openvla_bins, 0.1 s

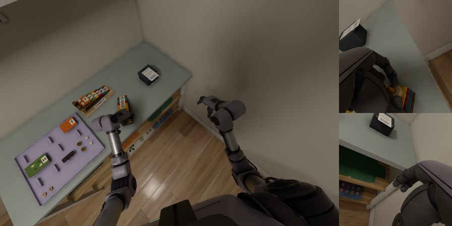R 213 -23 693, 0 36 93, -44 -84 33, 88, tips 15 -4 125, 25 98 125, 5 99 125, -11 40 66, -27 37 59. L -278 52 786, 0 36 93, -55 78 -30, 7, tips 16 -31 108, 22 -60 109, 5 -44 65, -12 -42 57, -28 -39 52. Base. Head -17 69. Camera 784, 0 -36 -93

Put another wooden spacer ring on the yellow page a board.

128 128 128 128 128 128 233 128 128 128 128 128 128 128 128 128 128 128 128 128 128 128 128 128 128 128 128 128 15 128 130 128 128 126 128 128 128 128 128 128 128 128 128 128 128 128 128 128 128
